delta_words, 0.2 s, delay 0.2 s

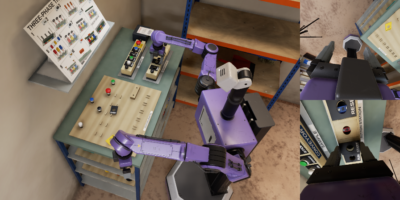R 81 1303 1291, 0 100 0, 94 0 -34, 59. L -76 1077 443, 0 100 0, -18 0 98, 94. Base. Camera 1397, 2 81 59, 100 -3 0

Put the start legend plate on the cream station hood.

R down 10 tipaway 0 close 10 B500500500
